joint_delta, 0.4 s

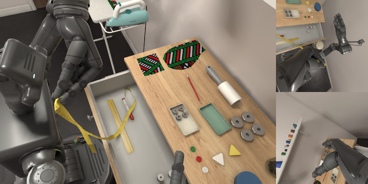R joints 79 80 5 121 76 -91 137, 397 -399 518, 84 54 2, 51 -79 -34, 96, tips 15 -12 123, 21 106 124, 4 106 125, -13 107 122, -28 104 102. L joints 146 1 -60 63 144 -86 115, 213 -181 596, -74 -63 -26, -53 29 80, 0, tips 10 -44 125, 17 -54 126, 6 -46 63, -10 -43 56, -22 -42 51. Torso joints 174. Camera 256 -388 873, 25 48 -84, 91 -41 4

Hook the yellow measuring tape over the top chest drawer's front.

R502500498500500500500500 L452501474581486484501501t507480494i503518493m500500500r500500500l500500500
